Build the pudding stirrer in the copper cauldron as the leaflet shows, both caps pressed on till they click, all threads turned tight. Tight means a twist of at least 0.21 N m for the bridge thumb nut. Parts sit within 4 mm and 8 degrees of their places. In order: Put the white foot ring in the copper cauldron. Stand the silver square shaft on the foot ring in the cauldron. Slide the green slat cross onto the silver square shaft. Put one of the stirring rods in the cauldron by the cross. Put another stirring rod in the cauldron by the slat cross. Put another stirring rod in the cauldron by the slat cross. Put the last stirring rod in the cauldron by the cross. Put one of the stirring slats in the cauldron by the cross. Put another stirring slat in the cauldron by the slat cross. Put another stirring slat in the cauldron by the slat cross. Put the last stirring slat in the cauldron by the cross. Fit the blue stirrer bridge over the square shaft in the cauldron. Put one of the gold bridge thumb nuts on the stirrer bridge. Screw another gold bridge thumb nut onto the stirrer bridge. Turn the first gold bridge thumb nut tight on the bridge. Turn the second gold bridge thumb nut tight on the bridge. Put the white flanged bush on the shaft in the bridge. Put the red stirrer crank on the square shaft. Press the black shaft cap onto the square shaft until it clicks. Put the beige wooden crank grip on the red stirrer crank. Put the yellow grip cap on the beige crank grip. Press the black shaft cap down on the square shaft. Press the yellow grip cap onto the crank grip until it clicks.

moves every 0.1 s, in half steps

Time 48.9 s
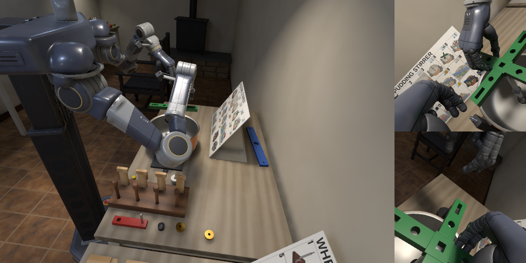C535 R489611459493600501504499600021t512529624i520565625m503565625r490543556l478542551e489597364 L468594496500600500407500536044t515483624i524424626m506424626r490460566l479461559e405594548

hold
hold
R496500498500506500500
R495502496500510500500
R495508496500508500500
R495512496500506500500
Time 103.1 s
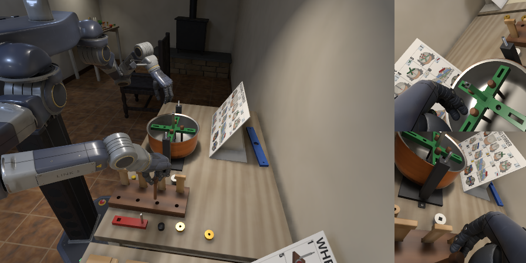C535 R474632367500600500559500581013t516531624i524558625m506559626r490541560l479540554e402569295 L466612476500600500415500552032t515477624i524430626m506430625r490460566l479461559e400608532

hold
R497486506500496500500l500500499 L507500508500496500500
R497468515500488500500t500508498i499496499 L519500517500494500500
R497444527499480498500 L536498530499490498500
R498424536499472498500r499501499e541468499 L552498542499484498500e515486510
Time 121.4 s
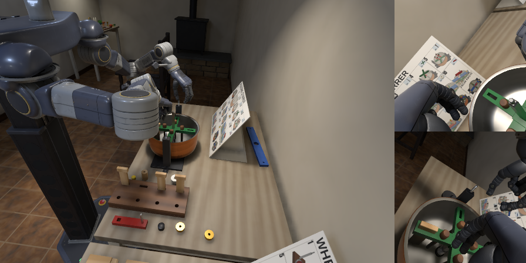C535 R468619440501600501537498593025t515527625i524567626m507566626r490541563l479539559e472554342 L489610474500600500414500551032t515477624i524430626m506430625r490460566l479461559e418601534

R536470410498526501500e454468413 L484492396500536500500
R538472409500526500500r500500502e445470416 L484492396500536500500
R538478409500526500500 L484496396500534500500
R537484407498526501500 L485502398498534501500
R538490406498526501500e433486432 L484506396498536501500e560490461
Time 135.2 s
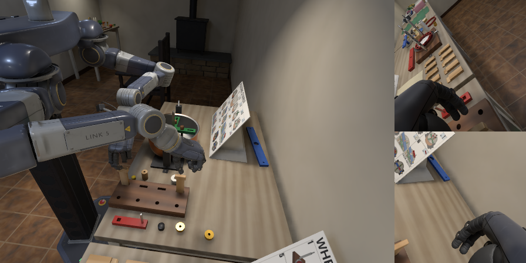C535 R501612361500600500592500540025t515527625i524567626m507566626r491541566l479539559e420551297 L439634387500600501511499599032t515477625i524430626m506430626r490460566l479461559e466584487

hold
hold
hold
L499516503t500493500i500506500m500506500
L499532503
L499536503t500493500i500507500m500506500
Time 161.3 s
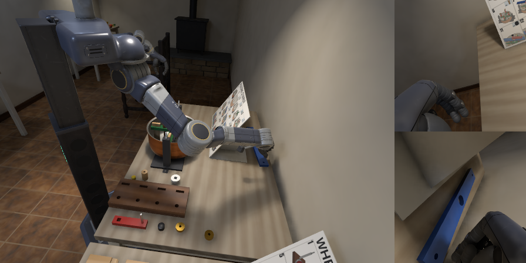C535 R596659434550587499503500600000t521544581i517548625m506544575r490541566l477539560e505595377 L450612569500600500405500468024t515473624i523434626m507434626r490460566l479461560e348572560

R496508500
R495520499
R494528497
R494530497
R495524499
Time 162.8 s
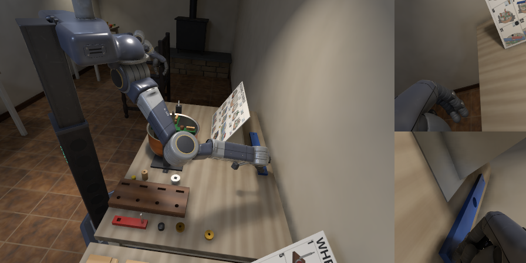C535 R589666415550586499502499600000t521544581i517550625m506544575r490541566l477539560e495601370 L450612569500600500405500468024t515473624i523434626m507434626r490460566l479461560e348572560

R480506438i501493498
R480506438e478498478
R479506436e478496478
R479504436i501494498e477498481
R477504437e477500483
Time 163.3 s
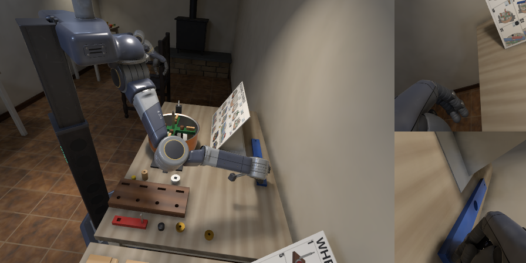C535 R583666400550586499502499600000t521544580i517547624m506544575r490541566l477539560e488601364 L450612569500600500405500468024t515473624i523434626m507434626r490460566l479461560e348572560

R478504439e479500484
R478504439e480500486
R479504436e483498487
R479506436e483498487
R479506436e486496487
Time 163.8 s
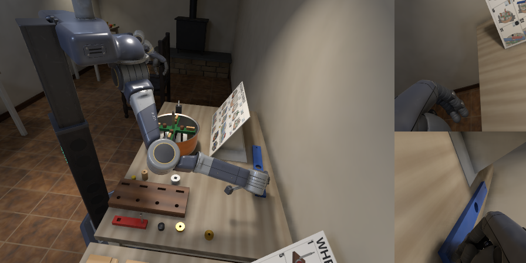C535 R578666385551586500502499600000t521544580i517548625m506544575r490541566l477539560e482601360 L450612569500600500405500468024t515473624i523434626m507434626r490460566l479461560e348572560

R479506436
R478506434
R478506434
R479506436
R479506436
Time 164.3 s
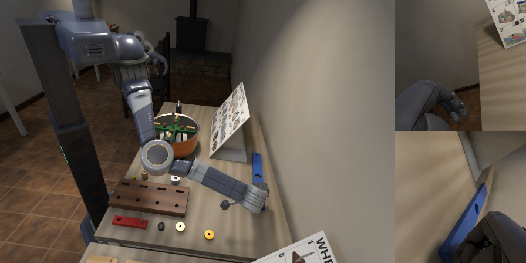C535 R573666369551586500502499600000t521544580i517548625m506544575r490541566l477539560e479600357 L450612569500600500405500468024t515473624i523434626m507434626r490460566l479461560e348572560

R481506444
R483504454
R490494471
R494482485e495486487
R497464495
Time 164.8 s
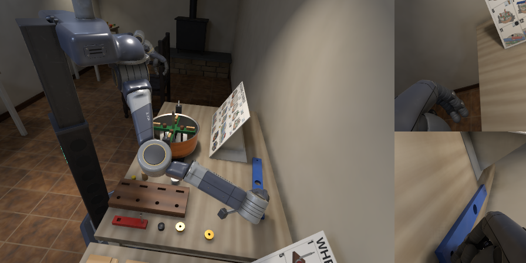C535 R570664361550587499503500600000t521544580i518545623m506544575r490541566l477539560e477598355 L451612568500600500405500468024t515473624i523434626m507434626r490460566l479461560e348572560

R497452499i500501500
R498458501i500502501
R498470501
R498484501
Ri499502501
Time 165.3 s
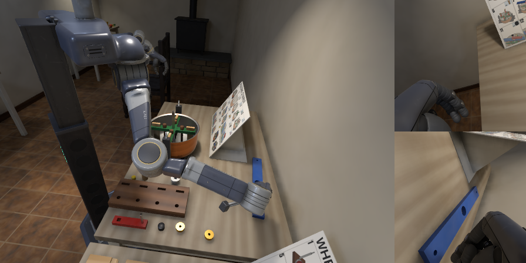C535 R570656362550587499503500600000t521544580i518546624m506544575r490541566l477539560e475595353 L450612569500600500405500468024t515473624i523434626m507434626r490460566l479461560e348572560

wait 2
R497498499
hold
Rt500500508i499509503m500500504
Rt498491529i500528505m499504521
Rt495467542i502542503m499526542l501500500
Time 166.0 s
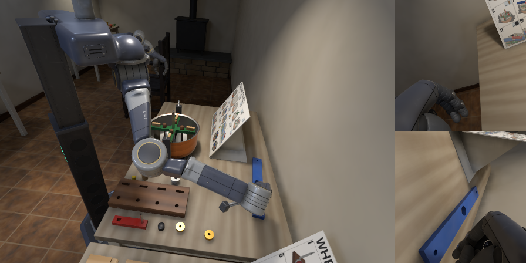C535 R570656362550587499503500600000t521544591i516558627m506543582r490541566l477539560e475595353 L450612568500600500405500468024t515473624i523434626m507434626r490460566l479461560e348572560

Rt495449533i504546497m500552544
Rt496455515i506532495m501556527
Rt498472501i503517496m501536509
Rt499488498i504508498m501517500
Ri502504499
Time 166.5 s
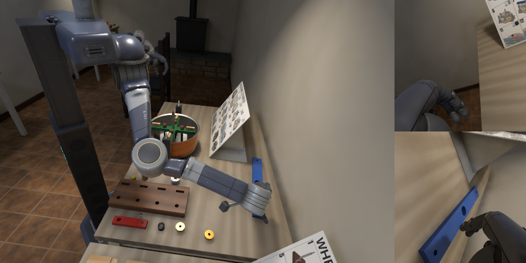C535 R570656362550587499503500600096t515489623i522605625m506603626r490541566l478539560e475595353 L450612568500600500405500468024t515473624i523434626m507434626r490460566l479461560e348572560

hold
R498498501t500508501i500496501m500496500
R500498504500504500500t500516501i500488501m500488500
R501498509499512503500t500515501i500489500m500488500
R503498517500522507500t500511500i500492499m500488500
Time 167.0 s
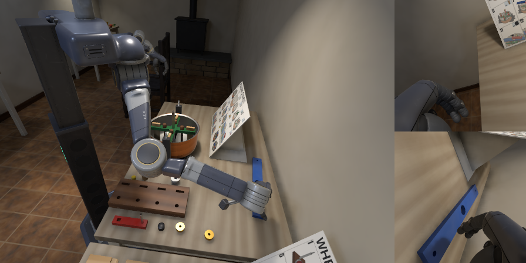C535 R571656362549587497507500600078t515502624i523594626m506595625r490541566l478539560e474596352 L451612568500600500405500468024t515473624i523434626m507434626r490460566l479461560e348572560

R504496523501528509500i500493499m500495500e486496492
R506496527502532508500t500503500i500495500m500495500e486494492
R506496527502534508500t500503500i501500500m500499500e489494493
R505498529503534510500t500507500i500499500m500497500r500500498l501500498
R505498529505534509500t501500500i500498500r499500500l501500500
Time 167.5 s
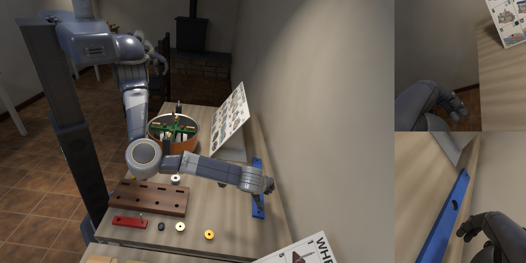C535 R572656369538591485536500593065t515509624i524589625m506589625r490541566l478539560e471594351 L450612569500600500405500468024t515473624i523434626m507434626r490460566l479461560e348572560

R507498528505536509500t500503500i500496500m500497500r500500499l501500499
R506496527505536509500t500497500i500499500m500499500r500500501l500500501
R506496527507534508500e512476493
R506498527507534508500
R506498527507534508500
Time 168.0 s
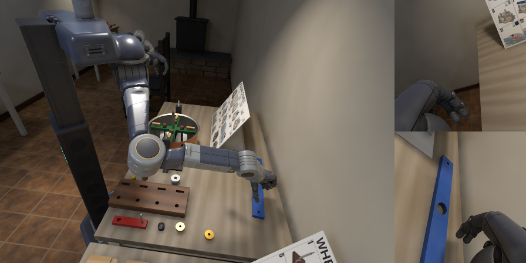C535 R574656377524595479565500576063t515508624i524586625m506586625r490540566l479539560e474589349 L450612569500600500405500468024t515473624i523434626m507434626r490460566l479461560e348572560

R506496527508534507500t500499500
R505496525508536507500
R505498525508536507500
R505498525508534507500
R505498525509534504500e521498509
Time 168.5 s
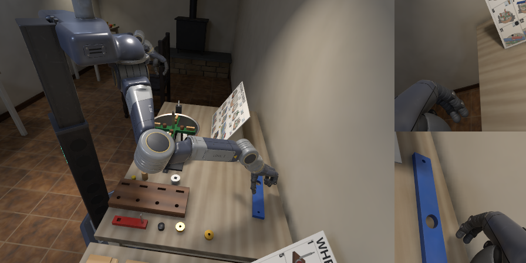C535 R576656384511597481586501552064t515508624i524586625m506586625r490540566l479539560e479586350 L450612569500600500405500468024t515473624i523434626m507434626r490460566l479461560e348572560

R506498527509536504500
R505498525509536504500
R505498525511536503500
R505498525511536503500
R506496522510534501500
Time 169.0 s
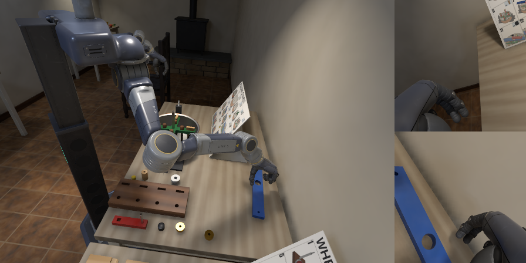C535 R578655391502599488598500520064t515508624i524586625m506586625r490540566l479539560e483590354 L450612569500600500405500468024t515473624i523434626m507434626r490460566l479461560e348572560

R504498523510534501500
R504500523512536500500e516518521
R505500525511534498500
R504500523509532499500
R501502522509530499500
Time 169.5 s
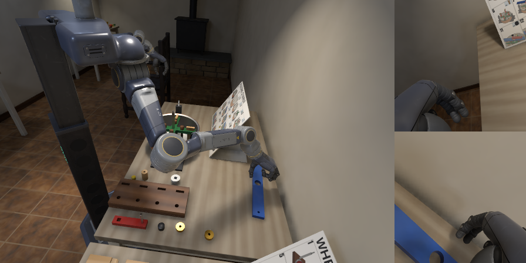C535 R579656398500600497599500488064t515507624i524586625m506586625r490540566l479539560e487596359 L450612569500600500405500468024t515473624i523434626m507434626r490460566l479461560e348572560

R501512513506522499500
R500520507502510499500
R498516501
R497506499500500500500
R499498498
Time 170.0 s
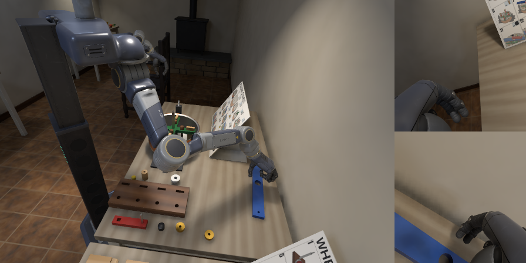C535 R580659400500600500597500478064t515507624i524586625m506586625r490540566l479539560e488599362 L450612569500600500405500468024t515473624i523434626m507434626r490460566l479461560e348572560

hold
R498500501t500504500i500496500m500496500
R498518501t500505500i500495500m500495500
R498536501t500505500i500495500m500495500e501510509
R499540498t500505500i500495500m500495500e501510509
R497534499t500504500i500495500m500495500e501512509
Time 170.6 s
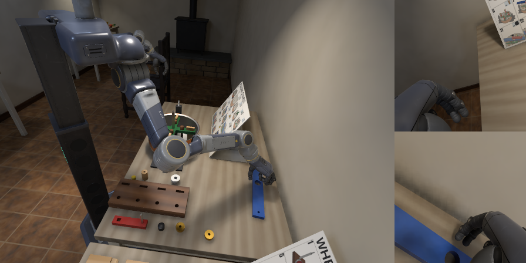C535 R580665400500600500597500478053t515513624i524581625m506581626r490540566l479539560e488601364 L450612569500600500405500468024t515473624i523434626m507434626r490460566l479461560e348572560

R497524499t500504500i500495500m500495500
R498512501t500504500i500495500m500495500
Rt500504500i500495500m500495500
Rt500504500i501500500m500499500
Rt500499500i500501500
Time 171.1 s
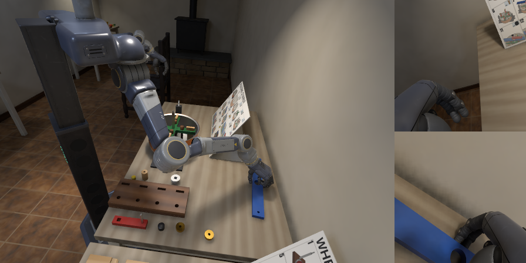C535 R580669400500600500597500478042t515518624i524575625m506575626r490540566l479539560e488603365 L450612569500600500405500468024t515473624i523434626m507434626r490460566l479461560e348572560

Rt500504499i500498499m500498499r500500499l500500499
Rt501508499i499495500m500495499r500500497l500500497
Rt501511498i499493499m500493498l501500497
Rr500500497
R499496498t501512498m500493498r500500497l501501497
R499484498
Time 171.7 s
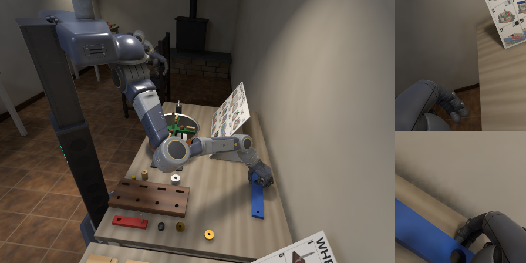C535 R580669400500600500597500478040t515519624i523574625m506573625r490540562l479540556e488603365 L450612569500600500405500468024t515473624i523434626m507434626r490460566l479461560e348572560

R499464498m500494499r500500497
R499434498t500512498r500500497l500500498
R497408499e509464479
R497394499r500501497l500500498e512454477
R498392501e514454480
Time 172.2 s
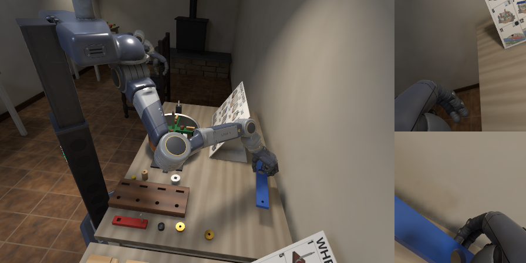C535 R580648400500600500597500478040t515519624i523573625m506574626r490541558l479540553e489596360 L450612568500600500405500468024t515473624i523434626m507434626r490460566l479461560e348572560

R498394501e516454484
R498394501r499501499l500501499e517450486
R498394501e517452490
R497394499e519450493
R497394499r500501499l500501499e519446493
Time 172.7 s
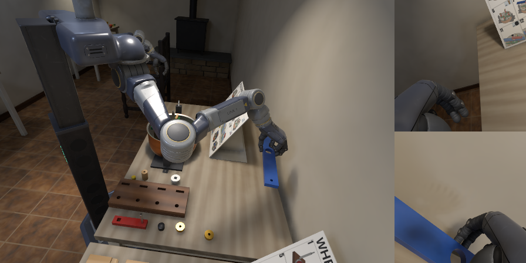C535 R580620400500600500597500478040t515519624i523573625m506574626r490542557l478541552e493583357 L451612568500600500405500468024t515473624i523434626m507434626r490460566l479461560e348572560

R497394499e519446496
R497398499e519448501
R497406499e518450503
R498428501e514462504
R498452501e508474502
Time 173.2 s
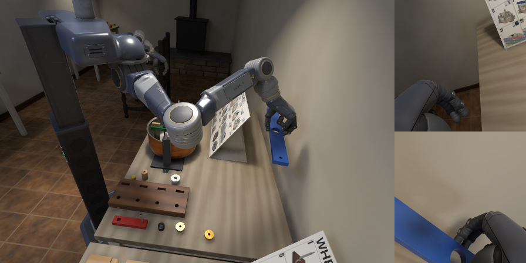C535 R580597401500600500598500478040t515519624i523573625m506574626r490543556l478542551e497569356 L451612569500600500405500468024t515473624i523434626m507434626r490460566l479461560e348572560

R497476499e506486503
Re504494502
hold
hold
hold
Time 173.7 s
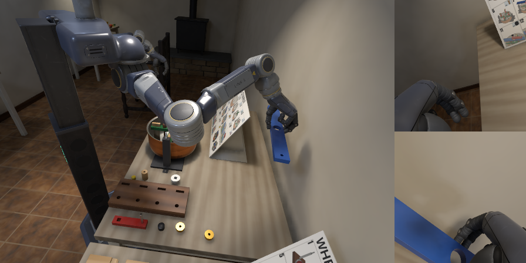C535 R580595400500600500597500478040t515519624i523574625m506574626r490543556l478542551e497568356 L451612568500600500405500468024t515473624i523434626m507434626r490460566l479461560e348572560

hold
R496496500
hold
hold
R496490500 L497492499
R496484500 L497486499
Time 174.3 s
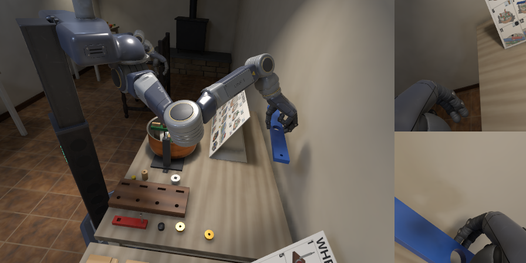C535 R580595400500600500597500478040t515519624i523574625m506574626r490543556l478542551e497568356 L451611568500600500405500468024t515473624i523434626m507434626r490460566l479461560e348572560

R497486499 L497482499
R497492499 L497484499
L496490500
hold
hold
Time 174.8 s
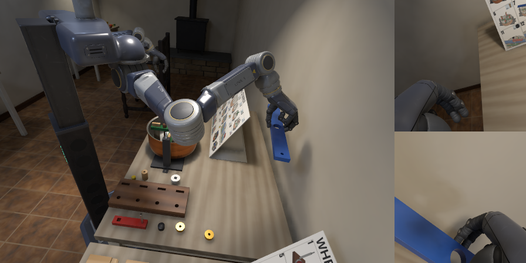C535 R580594400500600500597500478040t515519624i523574625m506574626r490543556l478542551e497567356 L450608568500600500405500468024t515473624i523434626m507434626r490460566l479461560e348570561

L497500499
B499500499
B496502489
B491505473
B485508456
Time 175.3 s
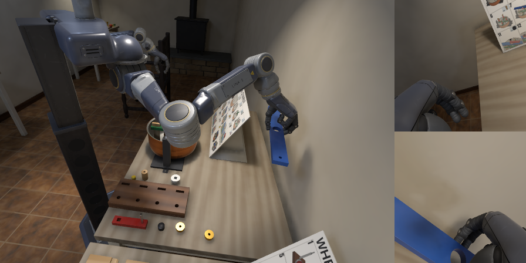C535 R577594394500600499597500474040t515519624i523574625m506574626r490543556l478542551e492567352 L454609566500600500404500471024t515473624i523434626m507434626r490460566l479461560e350570562

B480510445
B478512441
B480511445
B485508455
B491505472
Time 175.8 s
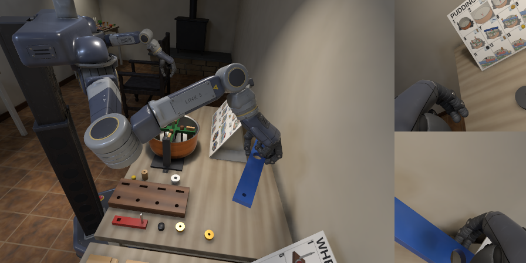C535 R550593356500600500589500455040t515519624i523573625m506574626r490543556l478542551e460567334 L465608551500600500400500491024t515473624i523434626m507434626r490460566l479461560e364570568

B496501488
B496496490
B492490479
B485485464
B479480451
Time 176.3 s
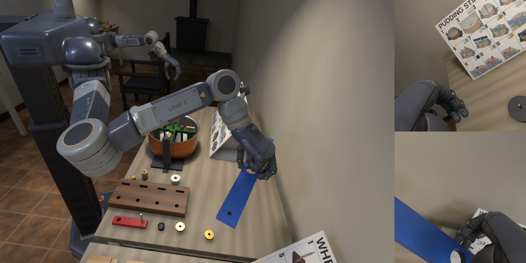C535 R541593341499600499585500448040t515519624i523573625m506574626r490543556l478542551e449567324 L472609541500600499400500500024t515473624i523434626m507434626r490460566l479461560e372571565

B474476441
B471474434
B470472430
B469472428
B470473430
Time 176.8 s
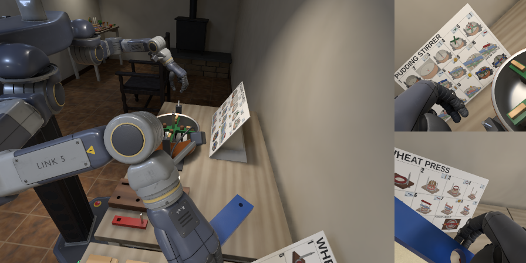C535 R500594284500600500569500428040t515519624i523574625m506574626r490543556l478542551e407567293 L484608496500600500403500525024t515473624i523434626m507434626r490460566l479461560e394570546

B472475434
B476477442
Rt502511499i500495500m499493498 B480480452
B485485464
B490491477
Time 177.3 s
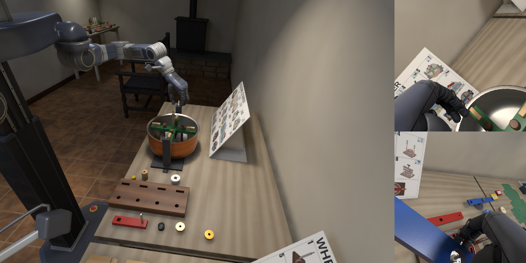C535 R460594250500600500554500416040t515519624i524574626m506573626r490543556l478542551e369567276 L485608461500600500410500543024t515473624i523434626m507434626r490460566l479461560e408570526

B496497490
hold
Rt500512498i500495499m500494498
hold
hold
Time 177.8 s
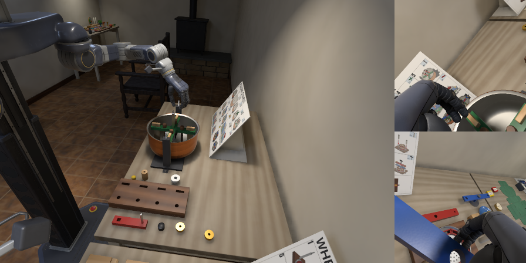C535 R455593247499600500552500414040t516519625i524574626m506573626r490543556l478542551e366567275 L486609457500600500411500546024t515473624i523434626m507434626r490460566l479461560e409571525

hold
hold
hold
hold
hold
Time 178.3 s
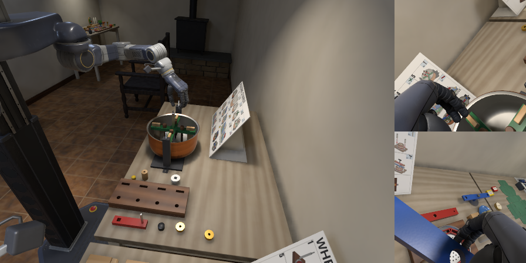C535 R454594247500600500552500414040t516519625i524574626m506573626r490543556l478542551e366567275 L486608456500600500411500546024t515473624i523434626m507434626r490460566l479461560e409570525

R498496517500498500500 L491500512500498500500
R500498537500496500500t499512498 L480500525500494500500
R504500567500492500500 L465502548500490500500
R506500591500490500500e509502499 L453504566500488500500
R509500603500488500500e515496498 L447506577500486500500
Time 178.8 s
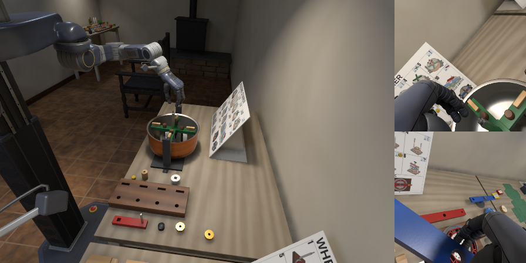C535 R456595260500600500556500417040t515519625i524573626m506574626r490543556l478542551e366568275 L479609466500600500408500540024t515473624i523434626m507434626r490460566l479461560e397572527

R511502607500486500500e522500499 L444506579500484500500e401508504
R511504607500486500500e531502498 L444506579498482501500e402506494
R510504601501488502500e536498498 L446506575500484500500
R507502577501490502500e531498498 L459504556500488500500
R505500553500494500500e525498499 L474502538500492500500e470570476
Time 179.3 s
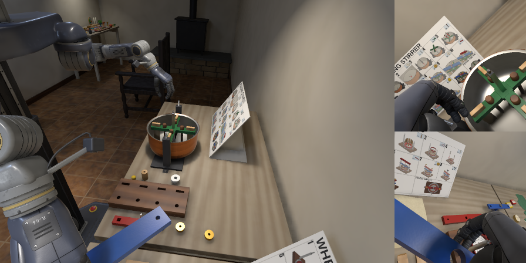C535 R459596286499600499565500424040t514519625i524573626m506574626r490543556l478542551e374568275 L466611486501600500403501526024t515473624i523434626m507434626r490460566l479461560e371575526

R503500542500496500500e522498501 L479500531500494500500e501626458
R504500539501494502500e522498501 L477502532501494502500e512624449
R504500544501494502500e524498502 L476504535501492502500e513598451
R503502565500492500500e539496503 L467504547501490502500e518596439
R506502591500488500500e560494507 L456504560501488502500e520592431
